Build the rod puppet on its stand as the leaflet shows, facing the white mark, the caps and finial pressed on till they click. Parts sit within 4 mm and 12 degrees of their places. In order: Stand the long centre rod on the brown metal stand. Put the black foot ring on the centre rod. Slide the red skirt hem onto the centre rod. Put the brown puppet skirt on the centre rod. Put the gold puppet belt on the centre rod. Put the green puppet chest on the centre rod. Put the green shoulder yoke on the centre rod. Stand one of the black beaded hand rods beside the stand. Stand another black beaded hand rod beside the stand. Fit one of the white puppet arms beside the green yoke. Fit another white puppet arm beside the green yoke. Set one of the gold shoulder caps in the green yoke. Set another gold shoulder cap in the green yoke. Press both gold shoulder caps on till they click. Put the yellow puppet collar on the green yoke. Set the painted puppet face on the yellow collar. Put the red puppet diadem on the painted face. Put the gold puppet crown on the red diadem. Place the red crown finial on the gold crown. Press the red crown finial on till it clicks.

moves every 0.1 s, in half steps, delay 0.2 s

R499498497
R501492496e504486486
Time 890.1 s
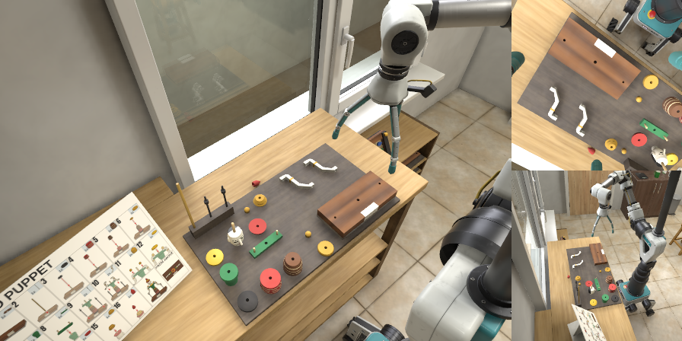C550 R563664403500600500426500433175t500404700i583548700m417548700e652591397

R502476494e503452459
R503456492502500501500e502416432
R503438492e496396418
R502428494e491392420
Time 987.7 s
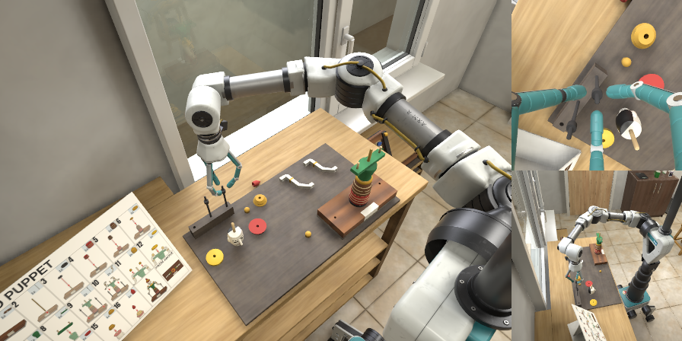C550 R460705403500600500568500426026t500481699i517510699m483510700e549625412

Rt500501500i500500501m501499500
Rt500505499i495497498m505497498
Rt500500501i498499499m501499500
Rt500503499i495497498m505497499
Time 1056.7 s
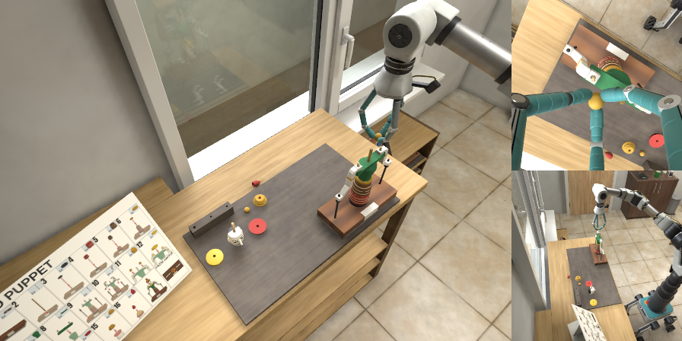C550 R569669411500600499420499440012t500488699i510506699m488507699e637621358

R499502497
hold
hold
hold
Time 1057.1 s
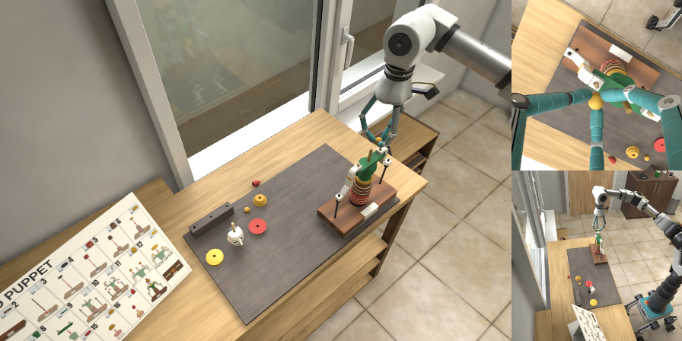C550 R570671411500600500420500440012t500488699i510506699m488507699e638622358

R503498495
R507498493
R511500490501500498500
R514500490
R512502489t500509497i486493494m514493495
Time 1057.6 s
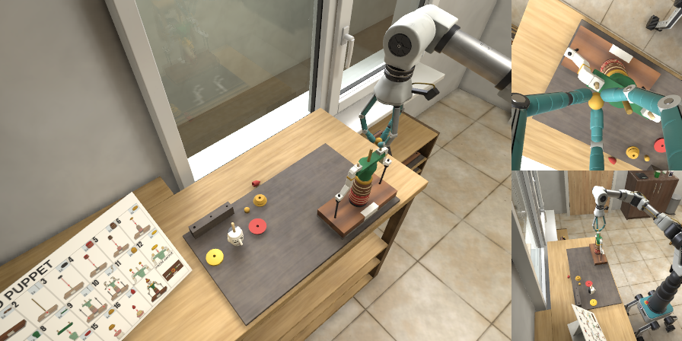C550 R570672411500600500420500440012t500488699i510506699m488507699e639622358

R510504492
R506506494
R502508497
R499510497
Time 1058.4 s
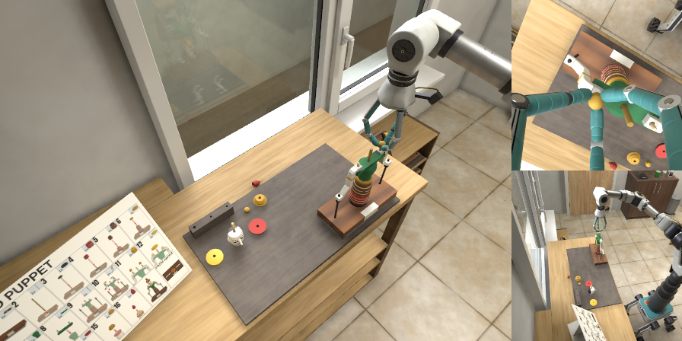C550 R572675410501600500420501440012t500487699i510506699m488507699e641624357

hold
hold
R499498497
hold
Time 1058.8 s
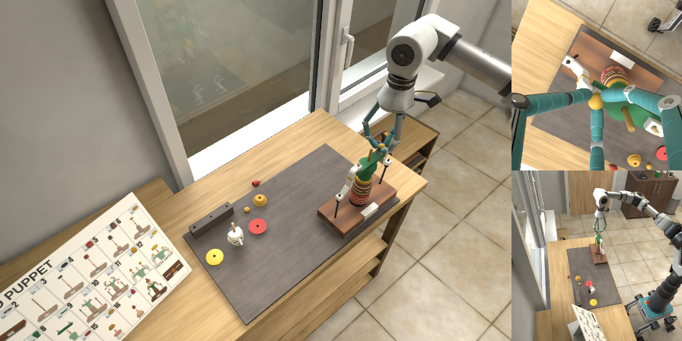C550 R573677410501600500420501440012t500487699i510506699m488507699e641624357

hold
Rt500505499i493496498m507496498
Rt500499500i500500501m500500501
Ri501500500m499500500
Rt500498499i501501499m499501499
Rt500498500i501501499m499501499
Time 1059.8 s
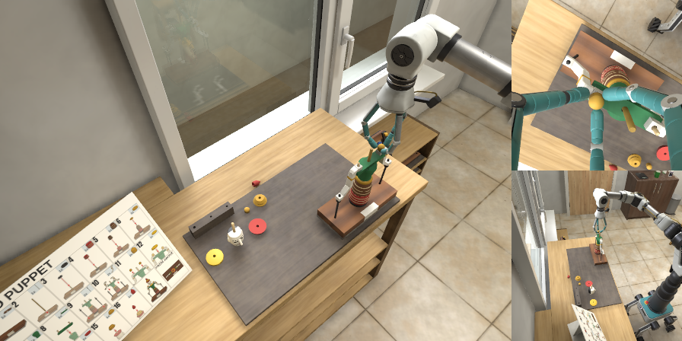C550 R573677410501600500420501440021t500483699i513508699m484510699e641624357

Rt500498500
hold
hold
R499484497
R498462496
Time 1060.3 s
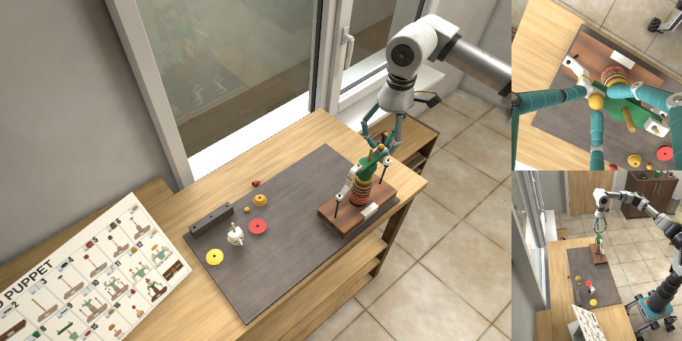C550 R573677410501600500420501440027t500480699i517510699m484510699e641624357

R483440496500498500500
R457426493500494500500
R418446489500482500500e435458519
R383490488500466500500
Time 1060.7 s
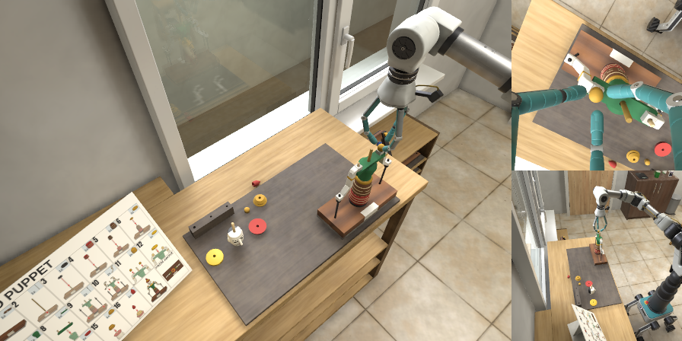C550 R571670410501600500420501439027t500480699i517510699m483510699e638622358

R360538487500454500500
R351572486500448500500
R350586488500446500500
R351592486502444501500
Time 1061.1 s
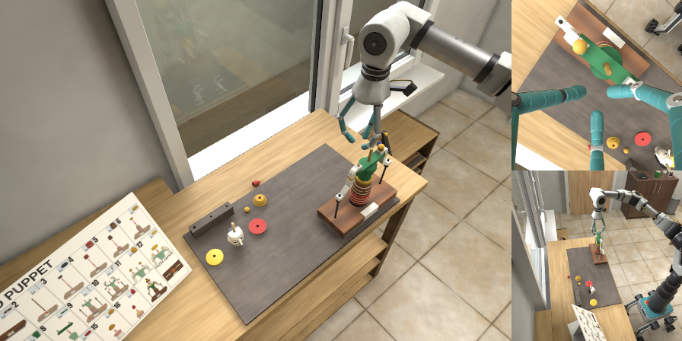C550 R551672409501600500435501424027t500480699i517510699m483510699e624617363

R354592485501442503500
R354594485501442503500
R354594485501442503500
R351594486501442503500
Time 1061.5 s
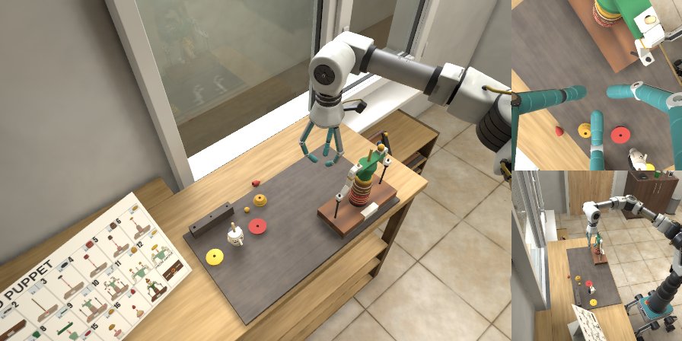C550 R530685408501600500458500409027t500480699i517510699m483510699e610619366

R351594486501444503500
R353594487501446503500e357550492
R357594485502448501500e355552481
R363592486502450501500
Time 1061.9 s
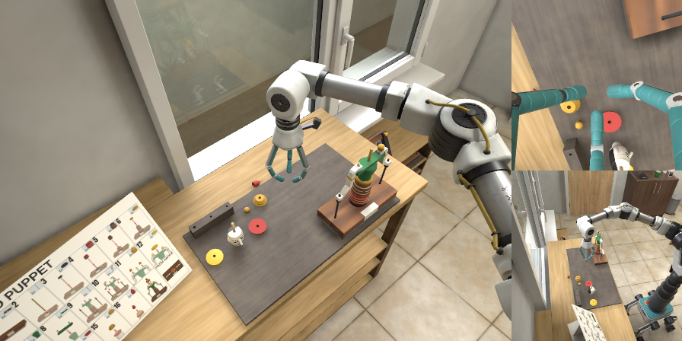C550 R503702406501600499492499400027t500480699i517510699m483510699e584627368

R377586486502456501500
R397580490501468503500
R422570492502480504500
R449560493
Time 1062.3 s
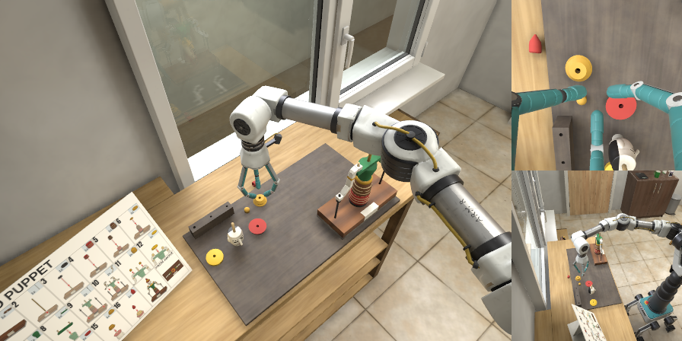C550 R483717404501600499517499401027t500480699i517510699m483510699e561636362

R470544495
R486524496502498501500
hold
hold
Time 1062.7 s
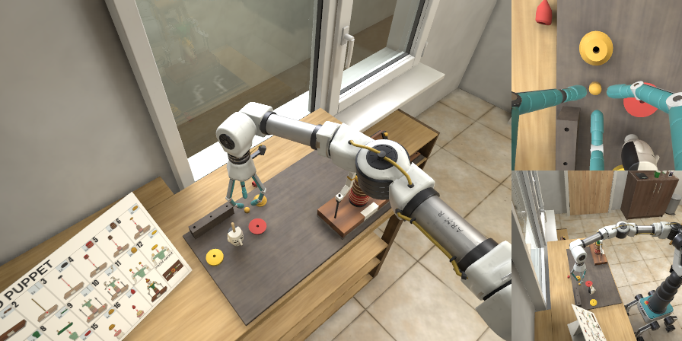C550 R476725404500600500521500402027t500480699i517510699m483510699e553642359

hold
hold
R501512498
R499526497
R501542496
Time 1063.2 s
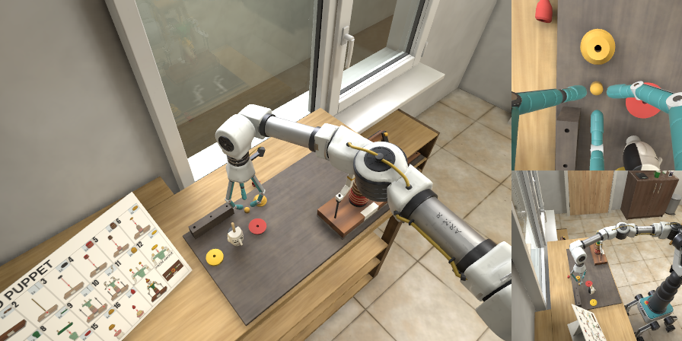C550 R476726404500600500522500402027t500480699i517510699m483510699e553642359

R499544494
R501540496
R502528497
R502516497
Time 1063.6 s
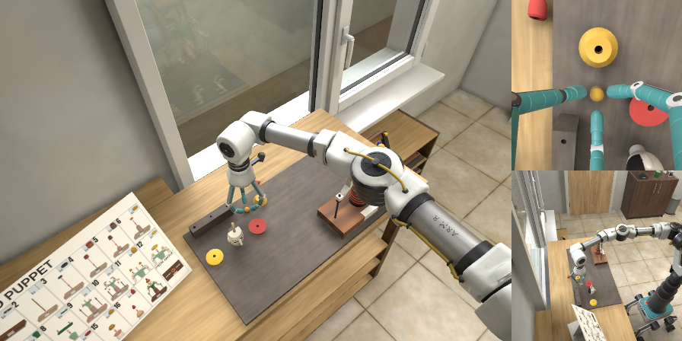C550 R475733404500600500522500402027t500480699i517510699m483510699e552646358

hold
hold
hold
Rt500501500i498499500m501499500
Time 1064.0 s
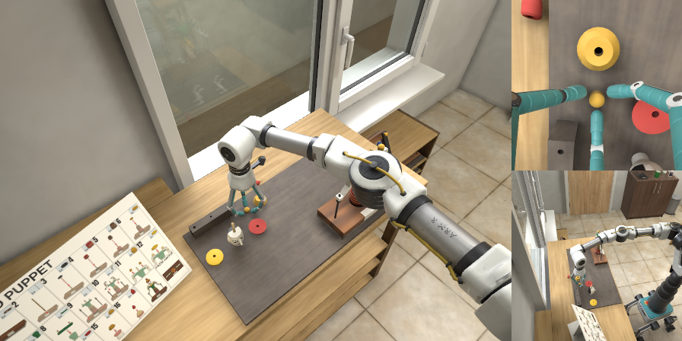C550 R476735404500600500522500402027t500480699i517510699m484510699e552647358

Rt500507500i493496500m506496500
Rt500500501i499499500m500499500
Rt500504499i494496498m506496498
Rt500502500i498499500m501499500
Rt500504500i497498501m502499501
Rt500501500i498499500m501500500
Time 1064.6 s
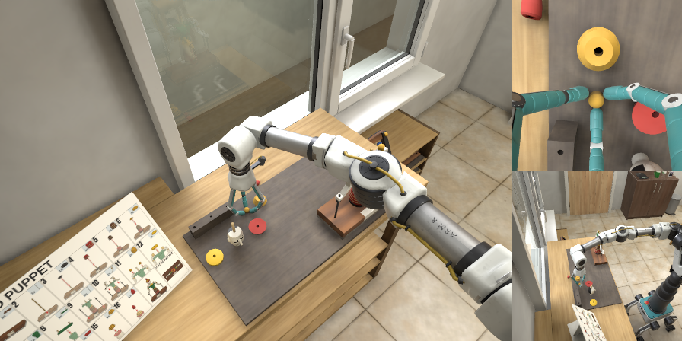C550 R476735404500600500522500402016t500484699i512507698m488507698e552647358

Rt500504498i493496497m507496497
Rt500509496i488493494m512493494
hold
Rm511494496
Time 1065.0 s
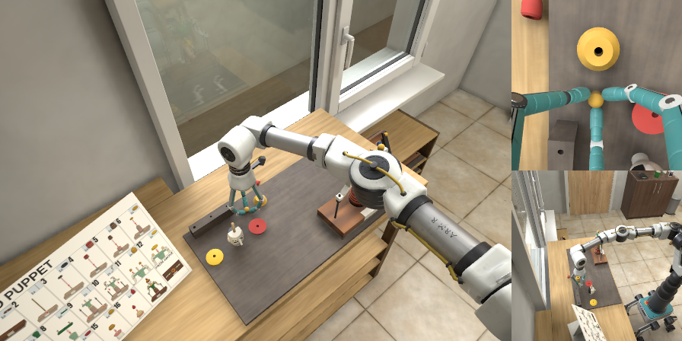C550 R476735404500600500522500402014t500485699i511506699m489506698e552647358

hold
R501494496
R501476496i489493495
R505454496
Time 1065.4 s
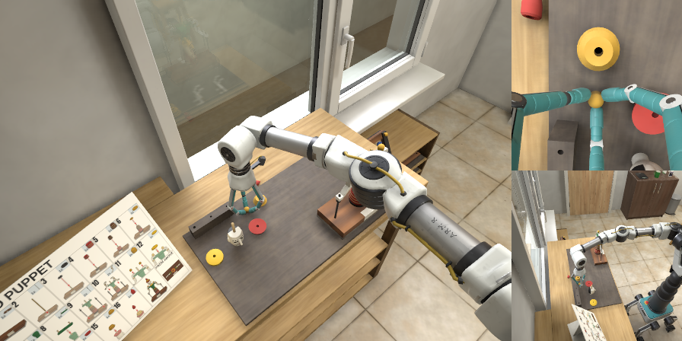C550 R476735404500600500522500402013t500486698i510506698m489506698e552647358

R525428495
R553412492
R584400488500502500500
R608394485500504500500
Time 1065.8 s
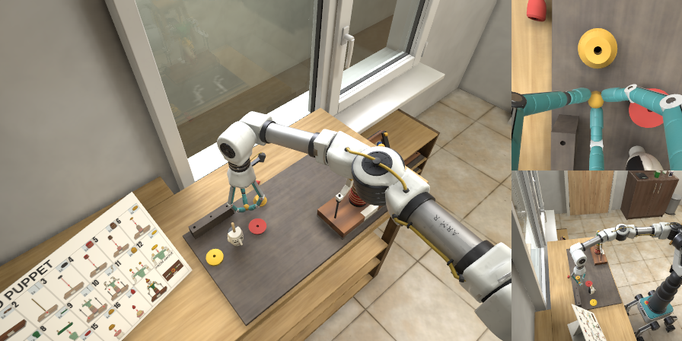C550 R477728404500600500522500402013t500486698i510506698m489506698e557642361

R622392482500506500500
R629392482498506499500
R630394480498506499500
R632394481
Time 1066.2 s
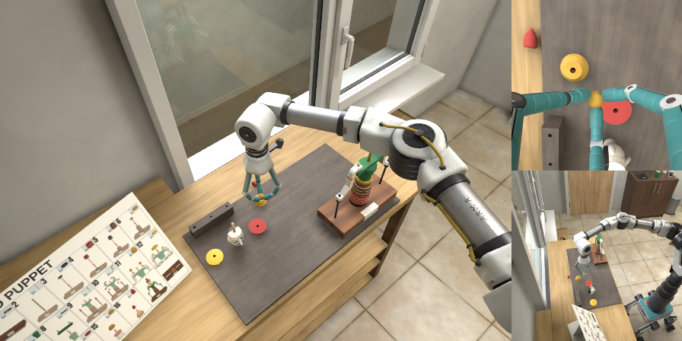C550 R494712402499600501520501402013t500486698i510506698m489506698e580631368

R630394480498506499500e626454497
R630392480
R630392480498506499500
R629394482
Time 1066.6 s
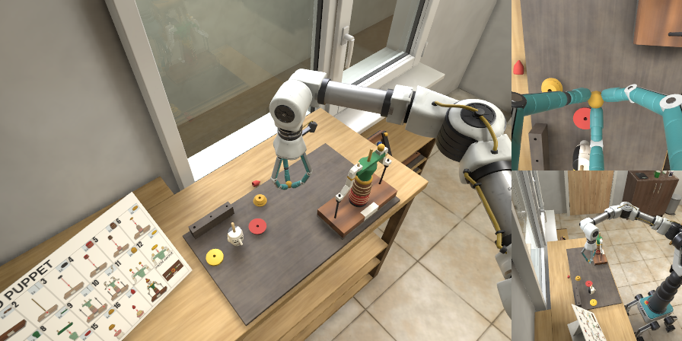C550 R515696400499600501517501401013t500486698i510506698m489506698e602623368

R626400483498506499500
R619408483
R606422484498504496500
R593438487
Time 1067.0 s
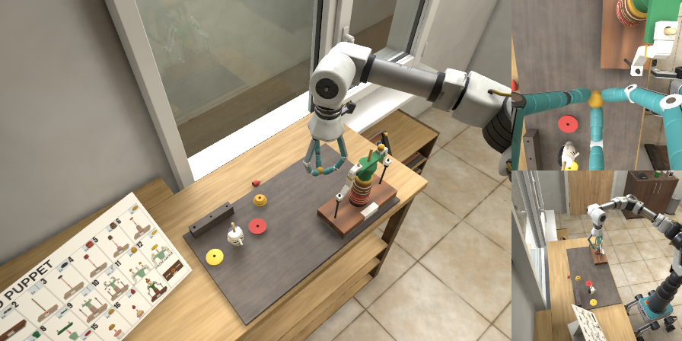C550 R533681398499600501514501401013t500486698i510506698m489506698e616620365

R570466488499502497500
R552488491
R529502493
R513502494
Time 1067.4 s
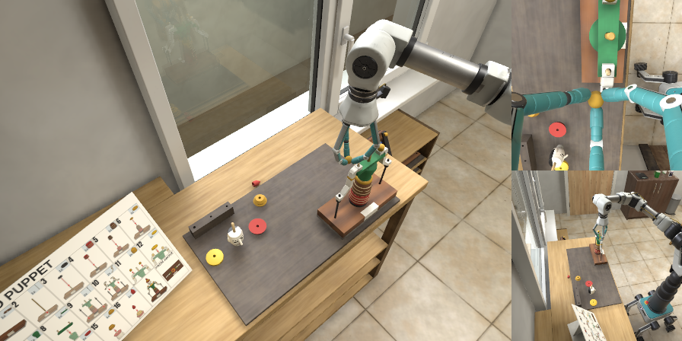C550 R550671396500600501512501401013t500486698i510506698m489506698e630620361

hold
hold
hold
R503498499t500507498i489492495
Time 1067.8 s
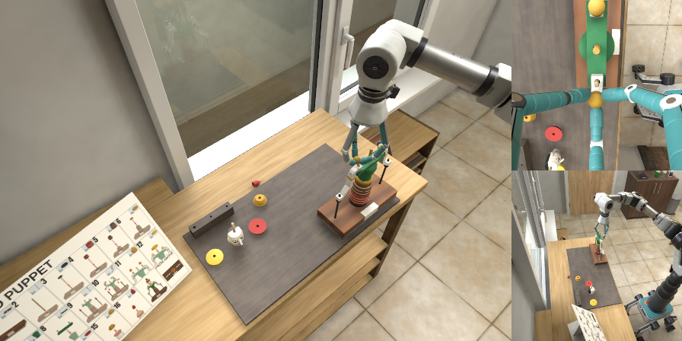C550 R552672395500600500512500401013t500486698i510506698m489506698e632621361

R506500502
R509500504
R512500503
R512500503
R509502504
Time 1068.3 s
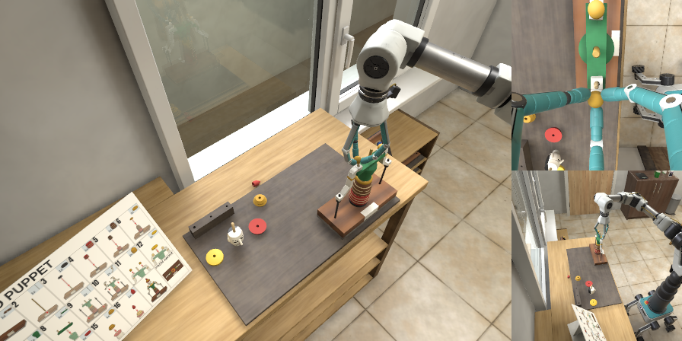C550 R553672396500600500512500401013t500486698i511506698m489506698e632621361

R506504502
R503508499
R499510497
R501512496
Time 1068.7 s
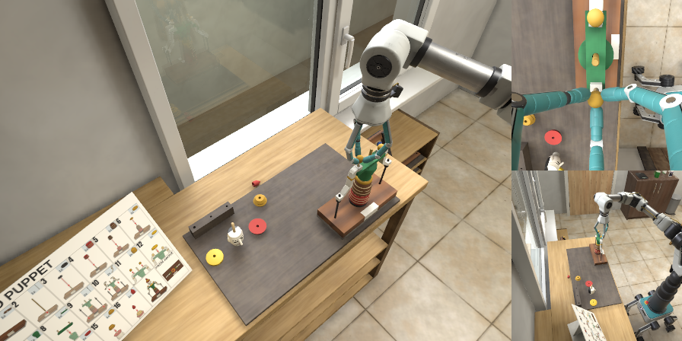C550 R555673397500600500512500401013t500486698i511506698m489506698e633622360

R499512497e507500497
R501514496
R499512497
hold
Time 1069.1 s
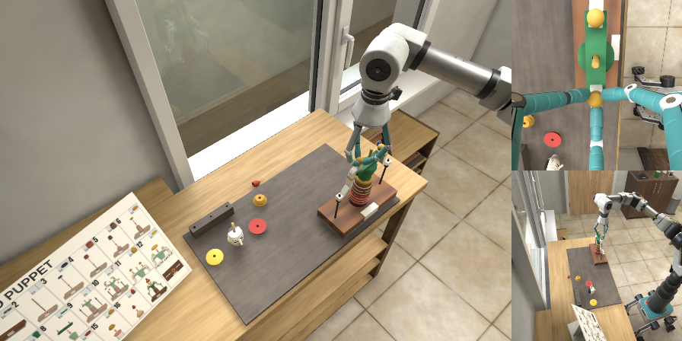C550 R555675397500600500512500401013t500486698i511506698m489506698e634622360

hold
hold
R501498496
hold
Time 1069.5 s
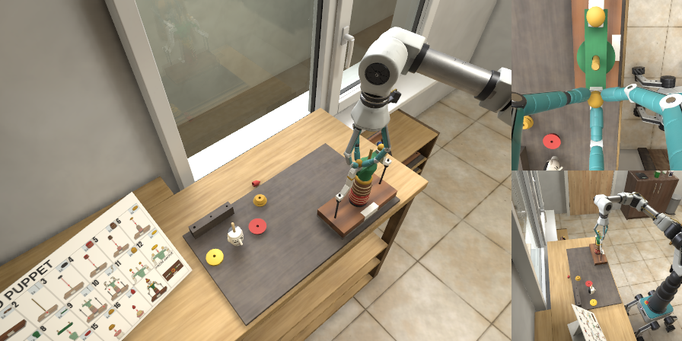C550 R555677397500600500512500401013t500486698i511506698m489506698e634622360

hold
Rt500504499i494497498m505497498
Rt500499500i500500501m500500501
R499496497i501500500m499501500
Rt500499500i501500500m499501500
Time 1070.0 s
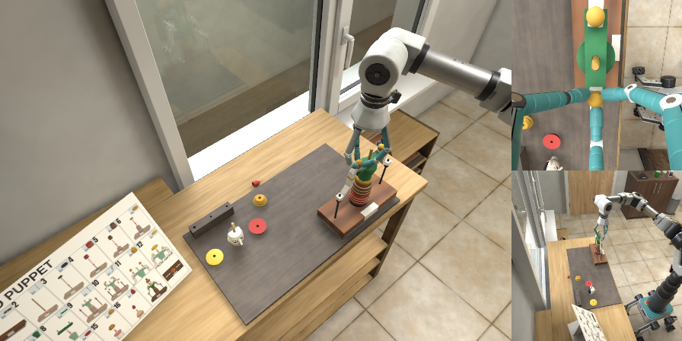C550 R555677397500600500512500401014t500485699i511506699m489506698e634622360

Rt500498500i502501499m499501499
Rt500497500i502501500m498501500
Rt500491500i509505500m492505500
Rt500486501i514508501m486508501
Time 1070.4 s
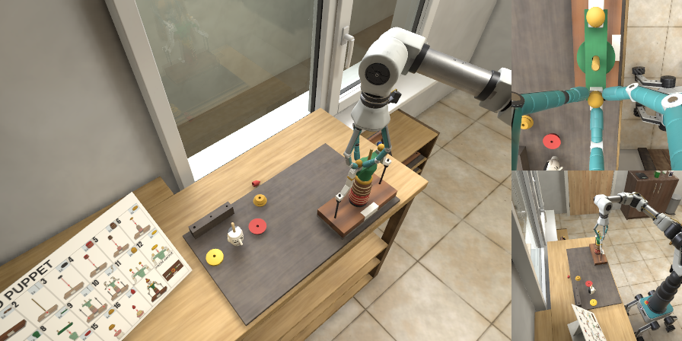C550 R555677397500600500512500401019t500482699i513507698m487508698e634622360

Rt500483501i516510501m483509501
Rt500483501i516509501m484509501
Rt500483500i515509500m485509500
Rt500487500i512507500m488507500
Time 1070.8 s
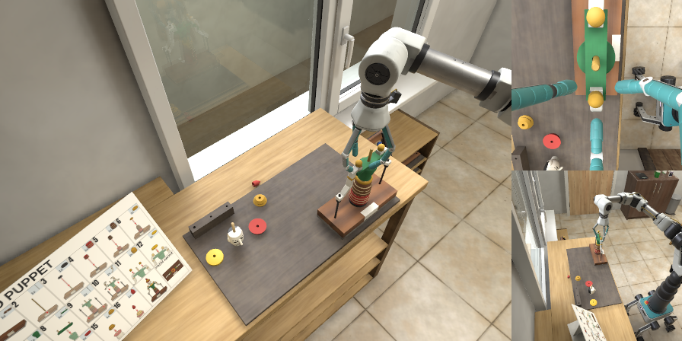C550 R555677397500600500512500401062t500461700i532518700m468518699e634622360

hold
Rt500498500
hold
hold
